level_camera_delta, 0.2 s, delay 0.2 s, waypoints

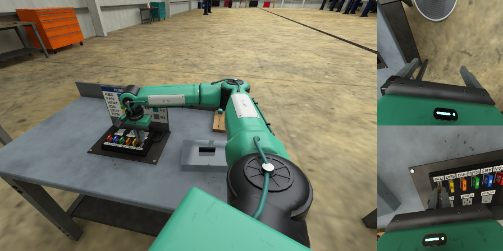R -212 499 556, -1 100 0, -98 -1 20, 7. L -439 204 10, 0 100 0, -53 0 -85, 110. Base. Head -58 37. Camera 577, 0 61 80, 100 0 0

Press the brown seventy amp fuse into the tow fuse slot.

R500508500500500499493 L500500500500500500500 B500500500 E503500
